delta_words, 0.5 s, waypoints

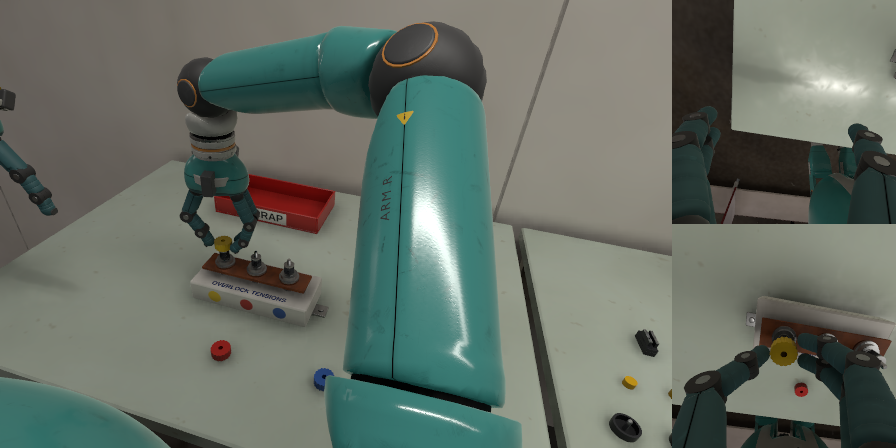R -155 377 516, -1 100 0, 100 1 -4, 27, tips 0 -23 146, 12 22 147, -12 21 147. L -451 302 480, 0 100 0, 99 0 -15, 126, tips 0 75 145, 12 -74 147, -12 -74 147. Base. Camera 482, 4 55 84, 100 -6 0

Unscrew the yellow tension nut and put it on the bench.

R down 1 ccw 1 close 11t500505500i500494500m500495500 L right 0 B500500500
